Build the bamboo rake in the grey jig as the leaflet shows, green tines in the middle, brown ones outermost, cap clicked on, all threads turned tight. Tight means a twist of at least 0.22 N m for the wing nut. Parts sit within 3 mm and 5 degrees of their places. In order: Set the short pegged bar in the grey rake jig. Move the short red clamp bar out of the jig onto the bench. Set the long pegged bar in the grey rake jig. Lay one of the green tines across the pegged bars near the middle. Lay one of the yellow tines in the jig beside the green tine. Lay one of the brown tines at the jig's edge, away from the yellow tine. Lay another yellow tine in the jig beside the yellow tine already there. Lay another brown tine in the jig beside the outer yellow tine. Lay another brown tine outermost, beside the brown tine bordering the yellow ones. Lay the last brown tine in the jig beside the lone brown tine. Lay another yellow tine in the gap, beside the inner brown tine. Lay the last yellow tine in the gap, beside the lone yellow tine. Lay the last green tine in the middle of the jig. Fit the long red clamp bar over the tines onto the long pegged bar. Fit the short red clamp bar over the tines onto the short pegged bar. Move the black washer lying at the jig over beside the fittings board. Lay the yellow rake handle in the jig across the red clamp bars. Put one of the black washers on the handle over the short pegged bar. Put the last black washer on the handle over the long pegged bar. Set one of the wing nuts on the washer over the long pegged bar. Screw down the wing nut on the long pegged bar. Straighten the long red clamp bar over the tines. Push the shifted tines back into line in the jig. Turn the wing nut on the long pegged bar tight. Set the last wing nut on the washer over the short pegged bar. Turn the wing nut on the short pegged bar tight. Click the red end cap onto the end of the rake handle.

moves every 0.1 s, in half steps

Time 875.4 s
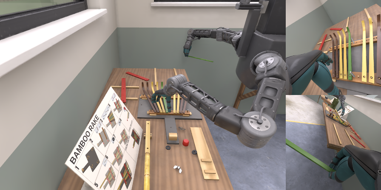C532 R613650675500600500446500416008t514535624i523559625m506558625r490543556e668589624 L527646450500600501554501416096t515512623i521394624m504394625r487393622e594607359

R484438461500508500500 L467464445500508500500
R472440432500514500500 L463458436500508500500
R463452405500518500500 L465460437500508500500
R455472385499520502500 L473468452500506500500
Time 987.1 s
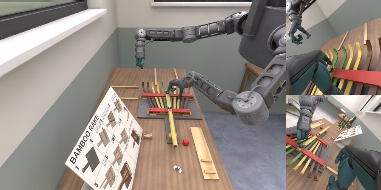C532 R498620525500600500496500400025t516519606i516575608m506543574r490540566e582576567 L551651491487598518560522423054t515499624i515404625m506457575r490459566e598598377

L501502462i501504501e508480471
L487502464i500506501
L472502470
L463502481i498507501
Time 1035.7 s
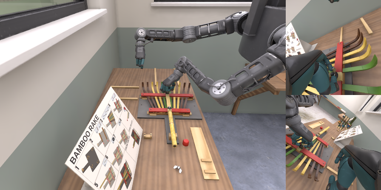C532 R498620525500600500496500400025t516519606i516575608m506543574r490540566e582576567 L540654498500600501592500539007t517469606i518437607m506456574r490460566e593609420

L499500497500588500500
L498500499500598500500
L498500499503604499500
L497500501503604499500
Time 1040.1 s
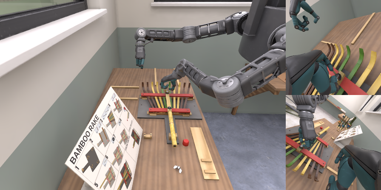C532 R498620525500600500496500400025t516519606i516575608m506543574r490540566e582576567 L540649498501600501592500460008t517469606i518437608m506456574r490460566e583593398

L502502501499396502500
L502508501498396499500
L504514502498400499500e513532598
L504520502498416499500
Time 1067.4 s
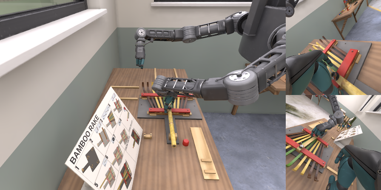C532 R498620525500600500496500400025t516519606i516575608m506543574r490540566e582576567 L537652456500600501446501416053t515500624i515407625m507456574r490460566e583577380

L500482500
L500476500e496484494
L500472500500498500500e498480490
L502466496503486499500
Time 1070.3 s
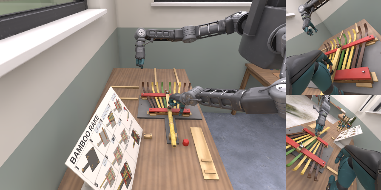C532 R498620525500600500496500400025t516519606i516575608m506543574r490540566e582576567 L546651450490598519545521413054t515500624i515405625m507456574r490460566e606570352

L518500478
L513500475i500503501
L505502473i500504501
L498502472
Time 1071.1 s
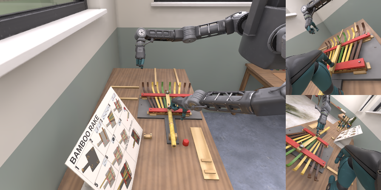C532 R498621525500600500496500400025t516519606i516575608m506543574r490540566e582576567 L546651441491598519545521413053t515500624i516408626m507456574r490460566e610567349

L470500498
L469498504i498500500
L474498511
L478500518i498497500
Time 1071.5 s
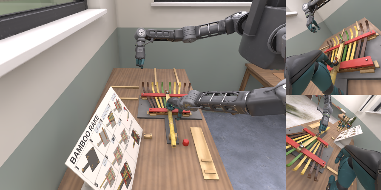C532 R498621525500600500496500400025t516519606i516575608m506543574r490540566e582576567 L540651441491598519545521413051t515500624i515412626m507456574r490460566e608569351

L485500526i499495499
L490500529i499494499e477496515
L501498530i499493499e478490513
L508498529i499492499
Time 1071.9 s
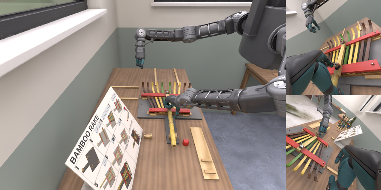C532 R498620525500600500496500400025t516519606i516575608m506543574r490540566e582576567 L538651446490598518545521413052t515500624i514410626m507456574r490460566e603568354

L516500526501500498500i500493499
L522500523
L529502515i502496499
L530502506
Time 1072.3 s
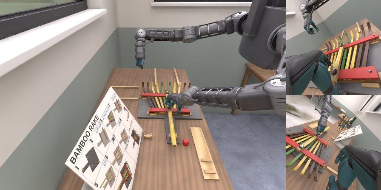C532 R498620525500600500496500400025t516519606i516575608m506543574r490540566e582576567 L542651451491598519545521413055t515500624i513402625m507456574r490460566e602568355

L530502495500500500500i502501500
L524500488i501503500
L520500483i500504501
L515500479
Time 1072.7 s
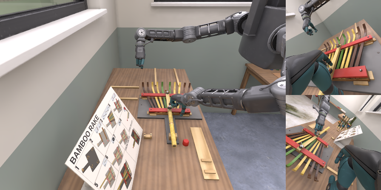C532 R498620525500600500496500400025t516519606i516575608m506543574r490540566e582576567 L547651449491598519546521413054t515500624i515405625m507456574r490460566e606568352

L510500476
L502500474
L493500474e505486494
L488500476
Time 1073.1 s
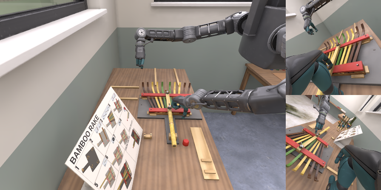C532 R498620525500600500496500400025t516519606i516575608m506543574r490540566e582576567 L548652444491598519545521413053t515500624i515406626m507456574r490460566e609566350

L482500482
L481502488
L482500495
L483500498
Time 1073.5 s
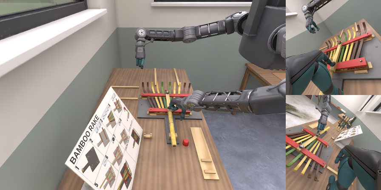C532 R498621525500600500496500400025t516519606i516575608m506543574r490540566e582576567 L545652441491598519545521413053t515500624i516407626m507456574r490460566e609566350

hold
hold
Li498499499
hold
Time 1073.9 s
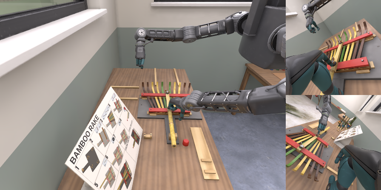C532 R498621525500600500496500400025t516519606i516575608m506543574r490540566e582576567 L544652441491598519545521413053t515500624i516408626m507456574r490460566e608566350

L496500498
L492500498i498498500
L487498500
L480498503
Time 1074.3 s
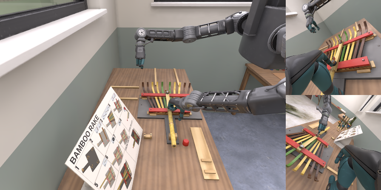C532 R498621525500600500496500400025t516519606i516575608m506543574r490540566e582576567 L543652441491598519545521413053t515500624i515408626m507456574r490460566e608566350

L478498509
L478500516
L482500522i499497499
L488500528i499496499
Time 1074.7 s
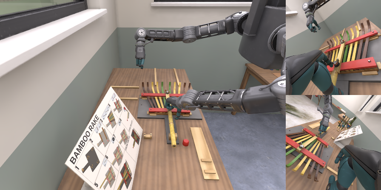C532 R498621525500600500496500400025t516519606i516575608m506543574r490540566e582576567 L539652443491598519545521413052t515500624i514410626m507456574r490460566e605567353

L496500529i500495499e478490513
L506500528i500495499
L513500527
L520500522i501495499
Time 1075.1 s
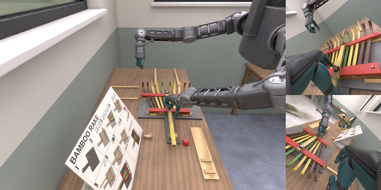C532 R498620525500600500496500400025t516519606i516575608m506543574r490540566e582576567 L539651449491598519546521414053t515500624i513407625m507456574r490460566e601566355

L525502517
L529502508i502498500
L530502499i502501501e512496490
L528500489i501503501e515494488
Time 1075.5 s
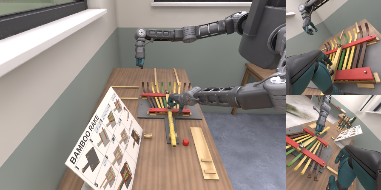C532 R498620525500600500496500400025t516519606i516575608m506543574r490540566e582576567 L545652451491598519545521413055t515500624i515403625m507456574r490460566e602566354

L522500484i500503501
L517500480i500503500
L512500477i500502500
L505500473
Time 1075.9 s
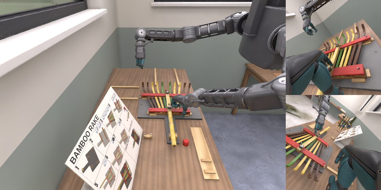C532 R498621525500600500496500400025t516519606i516575608m506543574r490540566e582576567 L548652447491598519545521413053t515500624i515407625m507456574r490460566e605564351

L496500473
L489500474
L483502480e509508496
L479502485
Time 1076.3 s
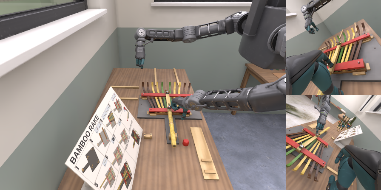C532 R498621525500600500496500400025t516519606i516575608m506543574r490540566e582576567 L546652442491598519545521413053t515500624i515407625m507456574r490460566e608564350

L476502490
L470498498i499500500
L469498504i498500500
L471498512
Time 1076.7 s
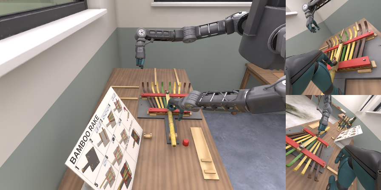C532 R498621525500600500496500400025t516519606i516575608m506543574r490540566e582576567 L542652441491598519545521413052t515500624i516408626m507456574r490460566e606566351

L477500520i498498500
L486500524
L491500527i499495499
L499500529i499494499
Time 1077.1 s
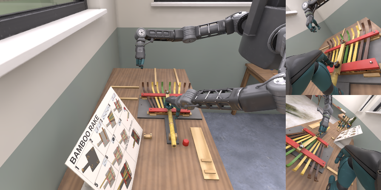C532 R498620525500600500496500400025t516519606i516575608m506543574r490540566e582576567 L538652445491598519546521413052t515500624i514410626m507456574r490460566e602566354

L508500529
L519500525i500495499
L523500521
L526500515i502496499
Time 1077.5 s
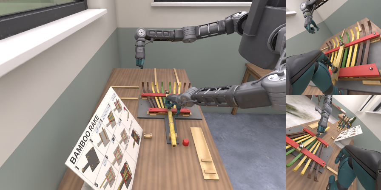C532 R498620525500600500496500400025t516519606i516575608m506543574r490540566e582576567 L541652450490598519546521414054t515500624i513405625m507456574r490460566e600565356

L529502508i502498500
L530502498i503500501
L529502488i502503501
L522500480i501504501
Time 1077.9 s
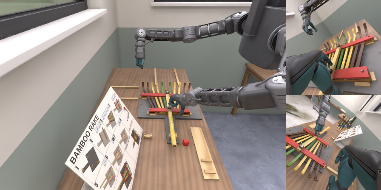C532 R498621525500600500496500400025t516519606i516575608m506543574r490540566e582576567 L546652450491598519545521413055t515500624i516403625m507456574r490460566e603565353

L515500479i500503500
L507500477i499502500
L502500474
L493500474
